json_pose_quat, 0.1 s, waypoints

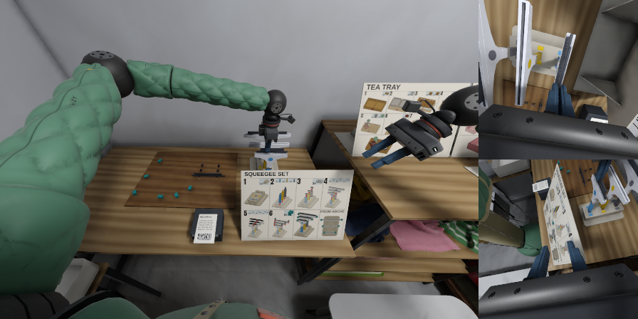R 532 -350 376, -5 62 -79, 100 9 0, 36. L 709 -60 250, 0 0 -100, -100 -9 0, 3. Base. Camera 145 4 698, 73 8 -68, 11 -99 0
{"right": {"position": [0.532, -0.350, 0.376], "rotation": [0.241, -0.639, -0.696, -0.221], "gripper": 0.036}, "left": {"position": [0.709, -0.060, 0.250], "rotation": [0.001, 0.739, -0.674, 0.001], "gripper": 0.003}, "base": [0.000, 0.000, 0.000]}

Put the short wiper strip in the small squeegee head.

{"right": {"rotation": [0.242, -0.637, -0.699, -0.217]}, "left": {"position": [0.709, -0.058, 0.245], "rotation": [0.009, 0.736, -0.677, 0.009], "gripper": 0.000}}
